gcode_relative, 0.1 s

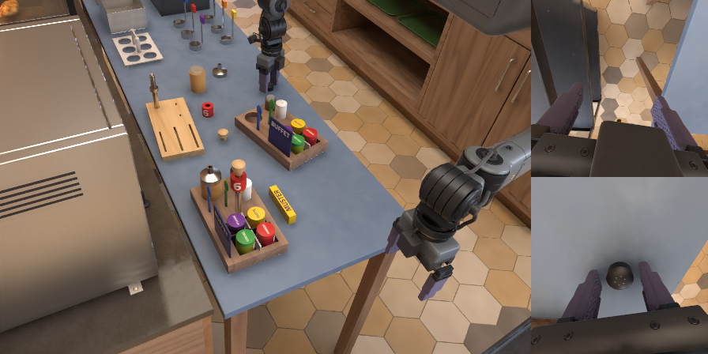R 167 -558 17, 0 0 -100, -84 -54 0, 52. L 255 298 179, 0 0 -100, 0 -100 0, 94. Base. Camera 698 591 851, -30 -64 -71, -92 38 5

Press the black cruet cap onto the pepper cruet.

G4 P0
